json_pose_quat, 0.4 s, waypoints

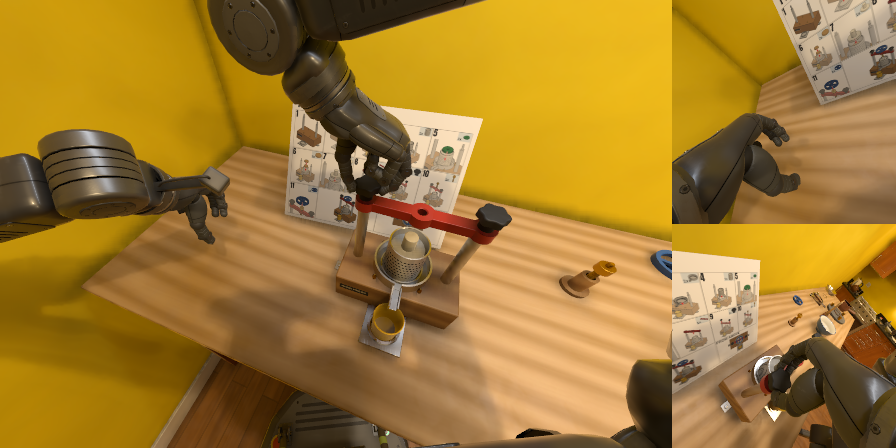R 374 -76 262, 0 0 -100, -2 -100 0, 30, tips 14 24 124, 24 69 125, 6 68 125, -10 43 56, -22 42 51. L 419 203 143, 0 0 -100, -100 0 0, 52, tips 15 -13 125, 24 -80 126, 7 -80 125, -10 -40 66, -22 -40 60. Base. Head -5 45. Camera 104 -4 488, 65 -6 -76, -8 -100 1
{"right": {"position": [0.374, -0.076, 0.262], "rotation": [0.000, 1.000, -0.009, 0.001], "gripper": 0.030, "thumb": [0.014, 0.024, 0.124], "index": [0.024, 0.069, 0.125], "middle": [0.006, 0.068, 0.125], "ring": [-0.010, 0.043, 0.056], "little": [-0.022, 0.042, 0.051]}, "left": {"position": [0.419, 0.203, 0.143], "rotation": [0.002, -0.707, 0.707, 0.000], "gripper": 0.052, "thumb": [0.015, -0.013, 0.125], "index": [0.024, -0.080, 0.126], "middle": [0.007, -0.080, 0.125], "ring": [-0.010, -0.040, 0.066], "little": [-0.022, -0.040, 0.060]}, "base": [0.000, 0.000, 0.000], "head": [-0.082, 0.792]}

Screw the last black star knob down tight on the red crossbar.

{"right": {"position": [0.376, -0.076, 0.262], "rotation": [0.000, 0.996, 0.091, -0.004], "gripper": 0.035, "thumb": [0.014, 0.021, 0.124], "index": [0.024, 0.072, 0.125], "middle": [0.006, 0.071, 0.125], "ring": [-0.010, 0.043, 0.055], "little": [-0.021, 0.042, 0.051]}, "left": {"position": [0.420, 0.203, 0.143], "little": [-0.022, -0.040, 0.059]}, "head": [-0.084, 0.792]}
